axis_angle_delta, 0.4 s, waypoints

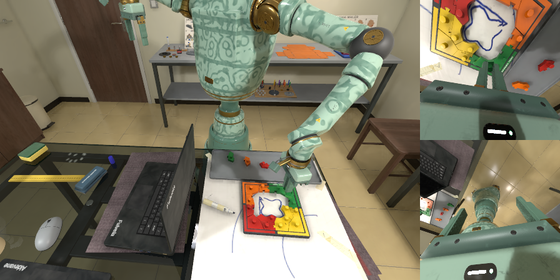R 386 -144 1207, 0 0 -100, 0 -100 0, 110. L 250 536 818, 1 -1 -100, -53 -85 0, 11. Base. Camera 734 708 1390, -49 -60 -63, -76 65 -3

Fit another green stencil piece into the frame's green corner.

right position: 0.0 0.0 0.0
left position: 0.7 0.6 -2.6; rotation: 0.15 -0.05 -0.99 3.8; gripper: 0.7
base: 0.0 0.0 0.0
